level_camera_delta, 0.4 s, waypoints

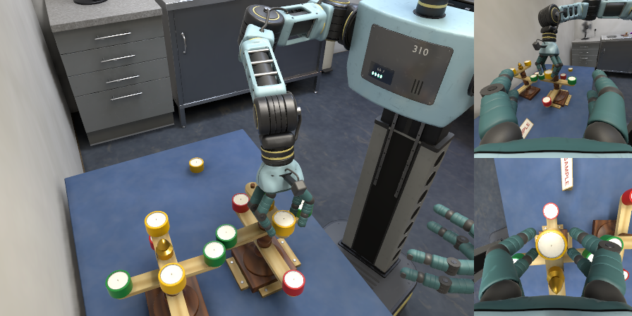R 85 576 487, 10 96 -27, -93 0 -36, 48, tips 19 -32 130, 19 32 130, -19 32 131, -19 -32 130. L 289 476 362, -78 7 63, 63 13 77, 112, tips 19 66 131, 19 -66 131, -19 -66 131, -19 66 131. Base. Camera 808, -1 65 76, 100 1 0

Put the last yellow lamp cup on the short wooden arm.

R485469532500504500502t499500500i500502501m500502501r500498501 L500500500500500500500 B500500500
